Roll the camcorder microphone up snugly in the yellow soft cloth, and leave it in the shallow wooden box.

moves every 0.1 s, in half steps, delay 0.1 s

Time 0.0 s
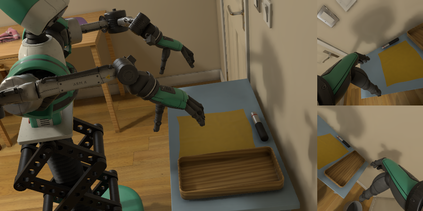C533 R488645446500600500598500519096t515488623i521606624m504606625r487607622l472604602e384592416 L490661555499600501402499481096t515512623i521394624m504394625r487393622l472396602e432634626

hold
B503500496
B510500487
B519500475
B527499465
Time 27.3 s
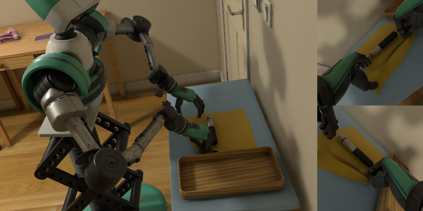C533 R503723508504600501599496515000t513552619i522554625m503558625r488550622l472552609e437664429 L497718555503600500401503514060t515491625i521416625m504416625r488415621l473413609e452652641

hold
L502500500
hold
hold
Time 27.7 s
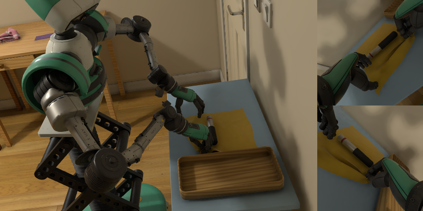C533 R503723508504600501599496515000t513552619i522554625m503558625r488550622l472552609e437664429 L498718555503600500401503514060t515491625i521416625m504416625r488415621l473413609e452652641

L500512500
L498524500e503504496
L496528499
L500524500
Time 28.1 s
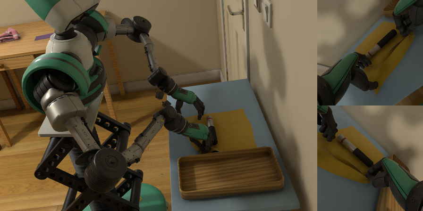C533 R503723508504600501599496515000t513552619i522554625m503558625r488550622l472552609e437664429 L497722555503600500401503514060t515491625i521416625m504416625r488415621l473413609e452653641

L500514500
hold
hold
L502508500t501497500i500503500m500502500r500502500l500503500
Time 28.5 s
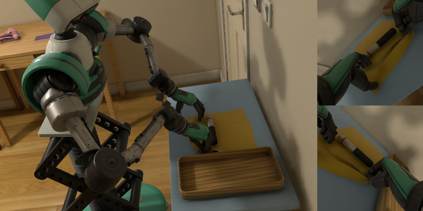C533 R503723508504600501599496515000t513552619i522554625m503558626r488550622l472552609e437664429 L497722555502600500401502514060t514491624i521416625m504416625r488415621l473413609e452653640

L504508501t501494500m500501500r500506500l500506500
L506508501t501482499i500509500m500504500
L508508501t502477497i500510499m500505499r500504500l500504500
L510508501t503468494i500515498m500509499r500504500l500504500
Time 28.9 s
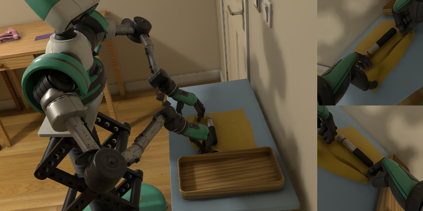C533 R503723508504600501599496515000t513552619i522554625m503558626r488550622l472552609e437664429 L498723555502600500401502514035t515474623i521426625m504421624r488421621l473420609e452653640

L508508499t503469490i500518496m500513498r500507500l500507500
L506504499t502481494m500512499r500509500l500508500
L504504499t500497500i500506499m500508500r500510500l500509500
L506502501t499507504i500500501r500508500l500508500
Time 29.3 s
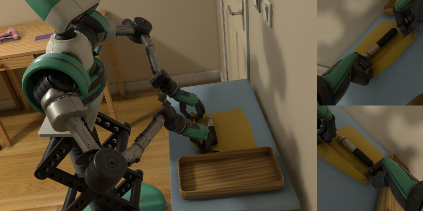C533 R503723508504600501599496515000t513552619i522554625m503558626r488550622l472552609e437664429 L500723555503600499401503514002t517454618i521440622m504435623r488433621l473430609e453653640

L506502501t499509504i500500501r500506500l500506500
L506502501t499510504i500497502m500499502r500502500l500502500
L506502499t499511504i500495502r500499500l500499500
L508502499t499512503i500494502m500497502r500497500l500497500
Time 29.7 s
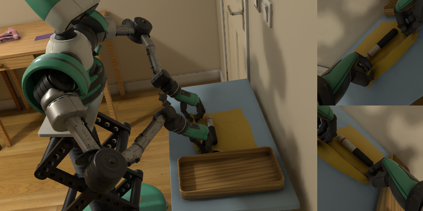C533 R503723508504600501599496515000t513552619i522554625m503558626r488550622l472552609e437664429 L501723555503600499401503514012t516463622i521438624m504435624r488436621l472434609e453653639

L508504501t499507502i500498501m500500501r500499500l500499500
L506506501t500501501m500499500r500504500l500504500
L504506501t500492498i500504499m500502499
L506506501t502481493i500509497m500504498
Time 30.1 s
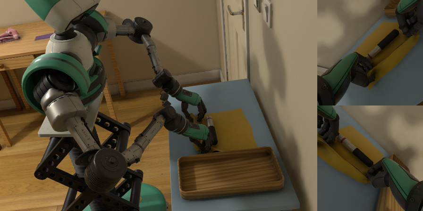C533 R503723508504600501599496515000t513553619i522554625m503558626r488550622l472552609e437664429 L502723555503600499401503514015t516466623i521437625m504435624r488438621l472436609e453653639

L508506501t503471487i499515494m500508497
L506504499i499512496r500501500l500501500
L506502499t502482491m500504499
L508502499i500513496m500503500r500502500l500502500
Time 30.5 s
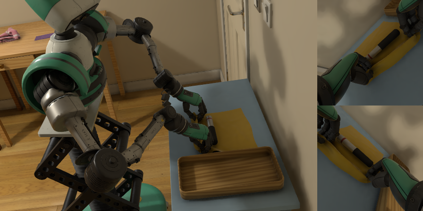C533 R503723508504600501599496515000t513552619i522554625m503558626r488550622l472552609e437664429 L503723554503600499401503514000t516453619i520440623m504442622r488439621l472437609e454653639

L508504499t503482491i500514495m500503500r500503500l500503500
L508504499i499515495m500504499
L506504499t503481491r500503500l500502500
Li499515495m500504499l500502500
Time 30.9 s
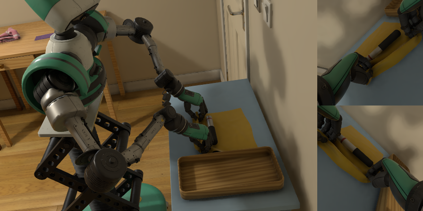C533 R503723508504600501599496515000t513552619i522554625m503558626r488550622l472552609e437664429 L504723554503600499401503514000t515452619i520441624m504443623r488442621l472440609e454653638

Lt504480490i500516494
Li499517494m501505498r500502500l500502500
Lt504480489m501506498
L502506500t504479489l500502500
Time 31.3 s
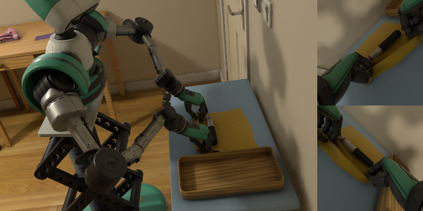C533 R503723508504600501599496515000t513552619i522554625m503558626r488550622l472552609e437664429 L504723554503600499401503514000t515452620i520441625m504444623r488445621l472442609e454653638

Li500518493r500501500
R500504500 L504502503t504478488i500518493m500506498
R508488499499500504500 L507488505
R516470500 L513468506502500502500t503478488r500501500l500501500
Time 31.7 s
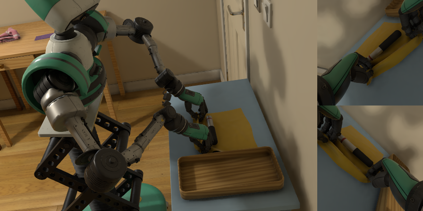C533 R503722508503600500599497515000t513553619i522554625m503559626r488550622l472552609e437663429 L504722555502600499401503514000t516452620i523442625m504444624r488446621l472444609e454653639

R524454501499500504500 L521452507501500504500
R526450502499500504500 L525452507m501506497r500501500e512470504
R536460501499500506500e529480510 L537460507501500506500t503477487i497519492
R546472500499500508500 L548472506501500508500
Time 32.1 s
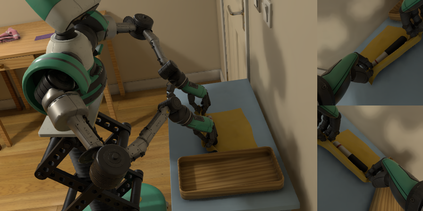C533 R509714508500600500599500515000t512553619i522554625m503559626r488550622l472552609e442660430 L509713556499600500401499514000t516452621i522441625m504445624r488447621l472445609e456648639

R554486501499500510500 L556484502501500508500
R556496502499500510500 L557496500501500508500
R559504500499500510500 L557504500503500510500
R555510499499500510500 L554510501503500510500
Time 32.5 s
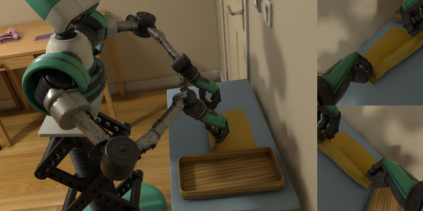C533 R520712508492600499599508515000t512553619i522554625m503559626r488550622l472552609e449659435 L520712556492600501401492514000t515452620i520441625m504445624r488447621l472445609e460646635

R546520500499500510500 L546520502503498510500
R536528501499500510500 L536528501501498508500t504478488
R526534500499500508500 L526534502501500508500
R518534498499502506500 L518532500501500506500
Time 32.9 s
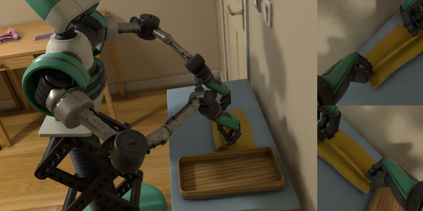C533 R528717508485599498598515515000t512553619i522554625m503559626r488550622l472552609e453660442 L528717556485599502402484514000t515451620i520440625m504444624r488447621l472445609e464648629

R508522499499502504500 L510520501501500504500r500501500l500501500
R502508500 Lm500507497
L500500500
hold
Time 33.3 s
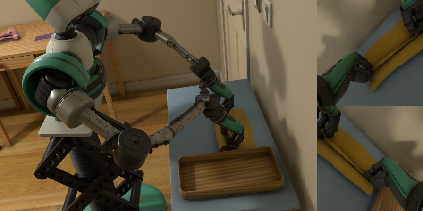C533 R529720508483598498597517514000t512553619i522554625m503559626r488550622l472552609e454661444 L529720556483598502403482514000t515451621i520440625m503444624r488448621l472446609e465649627

hold
hold
hold
R500500498
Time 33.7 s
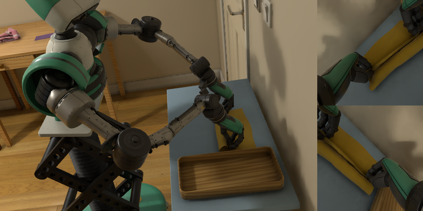C533 R529720508483599498598517514000t512553619i522554625m503559626r488550622l472552609e454661444 L529720556483598502402482514000t515451621i519440625m503444624r488448621l472446609e465649627

hold
hold
hold
R500498500t506515492i498485493m501489495r500501500l500501500 L502498500t504481490i500518493m501505498r500499500l500499501
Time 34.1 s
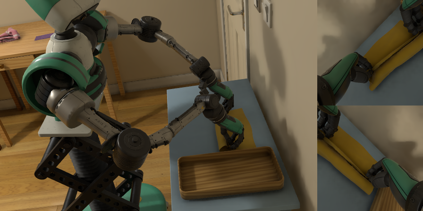C533 R529720508483599498598517514000t512553619i522554625m503559626r488550622l472552609e454661444 L529720556483598502402483514000t515451621i519440625m503444624r488448621l472446609e465649627

Rt504500499i499496497m501497497r499508500l500506500 Lt502496498i501508497m501499500r499493501l500494501
R502496500t503481505i499508500m501505499r500509499l500511500 L502496500t501514503i501497500m501492501r500492500l500490500
R504496501t503475506i499512501m501507499r500513500l500512500 L502496500t500521504i501493500m500490501r500489500l501488500
R504496501t505472506i498512500m500506499 L504496501t500522503i500492500m500491501r500491500l501493500
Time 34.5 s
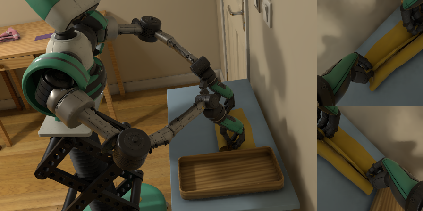C533 R529720508483599498598517514009t514538623i521561625m504563625r488560621l472562609e454661444 L530719556483598502402483514010t516463623i521438625m504437625r488439622l472436609e465648627

R502494500t501487502i499506500m500503500r500507500l501507500 L504494501t499511501i500496500m500496500l500496500
R500478500t500497500i500502500r500503500 L502478500t500503500m500499500
R500460500e505482491 L498462500e503480508
R492454503503498496500i500499500e500482482 L490454497497502495500
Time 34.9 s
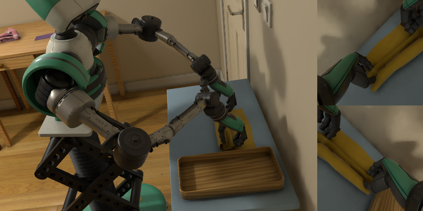C533 R530716508483599498598517514025t515526624i521567625m504567625r487567622l473569609e455659443 L530715556483598502402483514025t515473624i521434625m504433625r487433622l472432609e465647628

R481460507505496491500i500499500 L481460493493502491500
R466476512510494483500 L467476489488506482500
R455490518517492476500 L452492483483508475500
R445502521520490470500 L442502482482510471500
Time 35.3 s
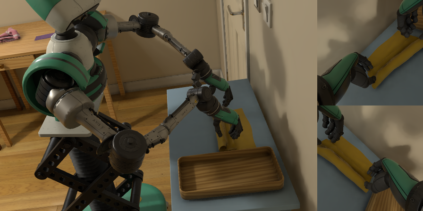C533 R525710510494600504598505518024t515527624i521566625m504567625r487567622l473569609e450659436 L525710554495600496402496518025t515473624i521434625m504433625r487433622l472432609e461646635

R441504520520488468500 L440504480480512471500
R441504520520488470500 L440506480480512471500
R443504520520490470500 L440506480478512471500e453520534
R444504523520490470500 L440506482478510471500
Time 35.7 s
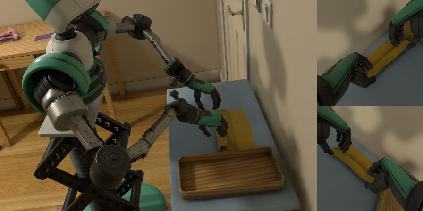C533 R514711515515597519595481525024t515527624i521566625m504566625r487567622l473569609e437663428 L514711550515597482405520524025t515473624i521434625m504433625r487433622l472432609e451650643

R445506521520490470500 L442506482479510473500
R449506519518490474500 L448506483483510475500
R458506514515492480500e453512490 L459506486487508480500
R477504509510494487500e475506495 L477504493491506489500
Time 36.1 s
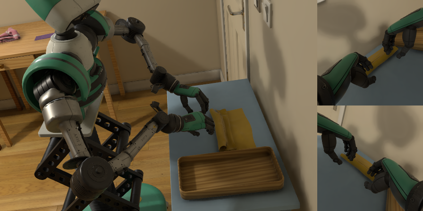C533 R504712519532589533587459527024t515527624i521566625m504566625r487567622l473569609e425666424 L504711546532589468412541526025t515473624i521434625m504433625r487433622l472432609e442656647

L492502497497502495500
hold
hold
Li500499500
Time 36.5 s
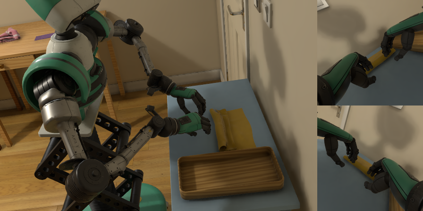C533 R504712520532588534586458527024t515527624i521566625m504566625r487567622l473569609e424666424 L504711546532589467413542527025t515473624i521434625m504433625r487433622l472432609e441656647

Lt515495500i501489502m500495502r500499500
Lt539476492i502465499m500478505r499488502l499495500
Lt548457477i504441485m500447499r497458499l496484499
Lt533445462i505441472m500426479r497443489l491465490
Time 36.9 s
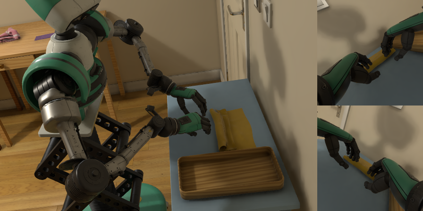C533 R504712520532588534587458527024t515527624i521566625m504566625r487567622l473569609e424666424 L504711546532589467413541527039t563442610i524384618m504392629r485403624l469420609e441656647

Lt501445457m501442473r497441473l490459482
Lt487464472i502484486l494469482
Lt489484486i501494494m500491491
Lt494496498i500497497m500497496r499496496l499492493
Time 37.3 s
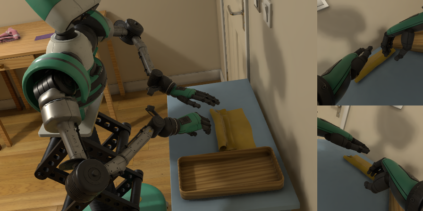C533 R504712520532588534587458527024t515527624i521566625m504566625r487567622l473569609e424666424 L504711546532589467413542527030t558397574i527358598m505348603r483356599l461382590e441656647

Ri500501500 Ll499495495
Rt515506500i501513501m500505502r500501500
Rt538523492i503539497m499528505r499512502l498504500
Rt548542477i504556486m500560496r497542499l495515499 Ll500501501
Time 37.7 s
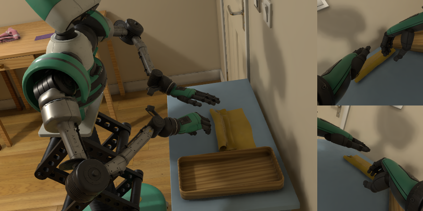C533 R504712520532588534587458527031t534534624i522584626m504577629r487570622l472570609e424666424 L504711546532589467413541527030t556396574i527357597m504347602r482355598l461380588e441656647

Rt534554462i504558473m500571479r496557490l490536490 Ll499498497
Rt501555458i502532481m501548478r496559474l490543480 Ll499497496
Rt488536472i501513489r498536477l493534479
Rt492515487i501505495m500509491
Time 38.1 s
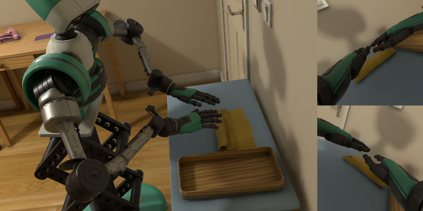C533 R504712520532588534587458527028t562599577i526638603m504647609r482640602l461617592e424666424 L504711546532589467413541527030t556396574i527356597m504347602r482355598l460380589e441656647

Rt494505497i501506494m500507493r500505495l499506494
R500504500t496502500l500502497 L500504500
R500524500t496501501i500503497l500502497 L500524500
R502548500t499501500i500502497l500501498 L500548498
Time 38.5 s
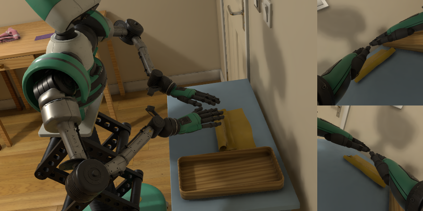C533 R504714519532588534587458527030t556604575i527644597m504654602r482645597l460622587e424667424 L504713546532589467413542527030t556396574i527356597m504347602r482355598l460380589e441657647

R502570500t501500499 L500572498e498530482
R502578498500498500500t500500499l500502498 L502580500500498500500e497534477
R502570498t499500500i500501498 L500572500e497532479
R504556499 L502556500
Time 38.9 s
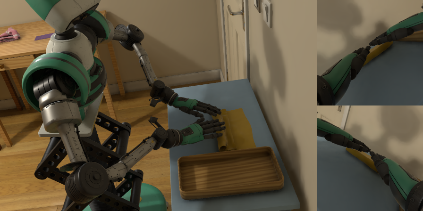C533 R504728519532588534586458528029t555604574i526643598m504654602r482645597l460623586e421673428 L505728545533589467413542526030t556396574i527356597m504347602r482355598l460380589e440664643

R522536501i500501498l499501498 L520536501
R542522502 L542522502
R559514500r500498501 L556518502l500498497
R563514500r500498502 L564514501l501500500
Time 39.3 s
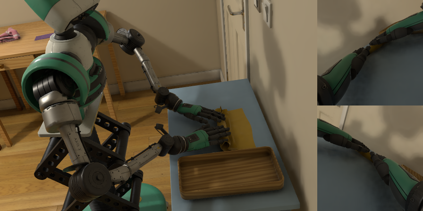C533 R512733519533588534586457528029t555604574i526643598m504654602r482646596l460622586e424676433 L512733545534588467413542526030t556396574i527356596m504347602r483353594l460379588e442666639

R564514501i501501498r500498502l501501498 L566512501r499503504l500497495e531498478
R564512501 L566512501l500497495e532496476
R563514500499502504500i500496503 L566508501500502502500l499497496
R563514498i500500499l499502498 L566510501l500501500
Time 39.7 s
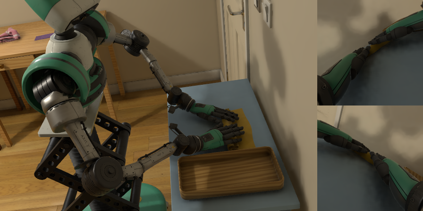C533 R525734520534588535586456528030t555604574i528643597m504654602r483645596l461621587e432676438 L525735546534588467413543526030t556396574i527356597m505347601r482354596l460379587e448666634

R565514499i499501497r500499502 L568508501r500503503
R567512499i499499498r500499502l499502497 L567506499l500498497
R565508499i499500498l500502498 L566506501t499500502l499496495
R565506499l500500499 L566506501r500499499l499496494
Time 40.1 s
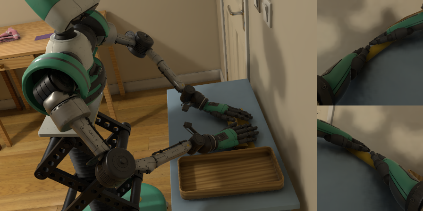C533 R538735520533588535586457527028t556605572i527642597m504654602r483644598l460624584e442675444 L538735546533588466413542526029t557395572i527356597m505347601r482357599l461380589e453667628

R561506500i500500501r500500499l500499501 L564504501t498501504l499497496e533490464
R553506499t499499503i500499503r500501499 L554504501
R533488498t499499503i500499502 L534484501t499501503
R506470499t499499503i500501500 L508468503t499501503
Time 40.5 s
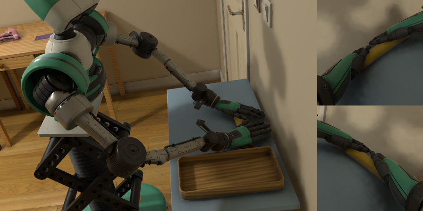C533 R548734520532588535587458527029t556604574i527643598m504654602r482645597l460623585e449671449 L548734545532588466413542526030t557397574i527356597m505347602r482356598l460379588e459664623

R478456499i500501499e495474461 L479454503t499501502
R452454499t499500500e480480453 L452454499t501500500
R425468500t500501499e460496450 L426468498t499499499
R411482500e448506453 L411482498
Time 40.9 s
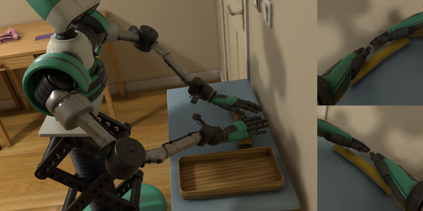C533 R539726520532588534587458527030t555604575i527644597m504654602r483645598l460623585e446668440 L540726546533589467413542526031t557397575i527356597m505347602r482356598l460379588e457659631

R419492499e453508461 L417492499
R439494500e465504473 L437494500t500500499
R467498502 L466498499
L488500500
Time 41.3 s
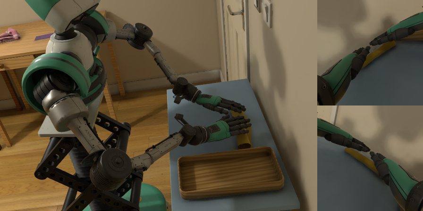C533 R527725520532588534587458527029t556604574i527644597m504654602r483645598l460623585e438669434 L527724546533589467413542526030t555396574i527356597m505347602r482356598l460379588e451659637

hold
R500500500
R498502500 L498502500
R496518499 L494518499500498500500
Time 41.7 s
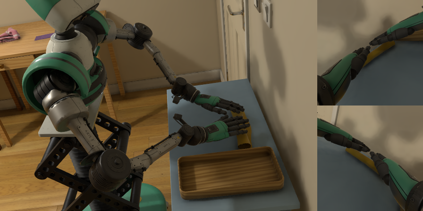C533 R526725520532588534587458527029t555604574i527644597m504654602r483645598l460623585e438669434 L527725546532589467413542526030t556396574i527356597m505347602r482356598l460379588e451659637

R496534497500498500500 L494534497
R506540499 L504542499
R522532499 L520534501e507516481
R540524501 L538524501l500501501e517508476
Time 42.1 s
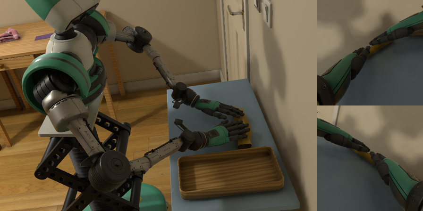C533 R528732519532588534586458528029t555604574i527644597m504653602r483646597l460623585e437672437 L528731545533588467413542526030t556396574i527356597m505347602r482354597l460378587e451663634

R552516501 L552518501l500501500e524504471
R560514502 L563516498
R563514500r500497503 L564514501l500496494
R558514502 L560514502i500501501r499503504l500496493
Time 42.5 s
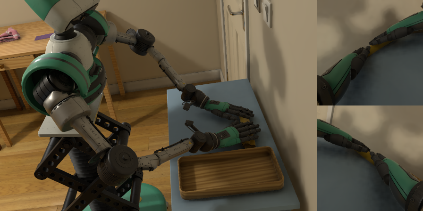C533 R540733519533588534586457528029t555604574i527644597m504654602r482646596l460623585e444672443 L540733545534588467413543526031t556396574i527356596m505347601r484353595l460380589e456664628

R550508503r500497502 L552510503r498504504l500496493
R528488502r500498502 L530488502r498504505l501499497
R508466503498502502500 L507466505500500502500r498504505l501499496
R497446506495506503500 L486448516502500500500r499502503l500499497
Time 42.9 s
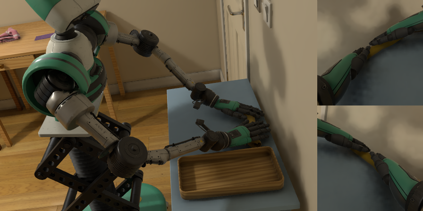C533 R546732520532589534587458528029t555604574i527644597m504654602r482644598l460623585e449669445 L546731546533589467413542526030t556396574i527357597m505347602r482357599l461377586e459662626

R496440514493510505500r500501499 L472444528504500501500r500499499l499499498e495448550
R497440524488516511500e535452497 L455450550506500501500l499500501e481444564
R498444530486522516500e543452512 L444454567510502499500r501498498
R499444536483524518500 L437458578512502500500
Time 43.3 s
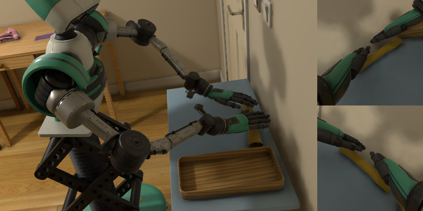C533 R545720523529593524592466520029t555604574i527644597m504654602r482645597l460623585e455660444 L538721555534590472413541528030t556396574i527357597m505347602r482355598l460377585e455652638

R497446536481524518500 L437456580512502500500
R497444536481524518500 L437456580512502500500
R497446534481524518500 L435458578512502500500
R500452530484522516500 L437458574510502499500
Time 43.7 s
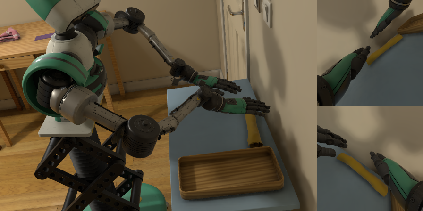C533 R544710530520598508598480507029t555604574i527644597m504654602r482645597l460623585e463654453 L525712572534592479414540533030t556396574i527357597m505347602r483355598l460377585e442642652

R501460524486518512500 L442462571510502499500
R500476514491510507500 L454468556508502499500
L466478540506500501500
L483488520504500501500
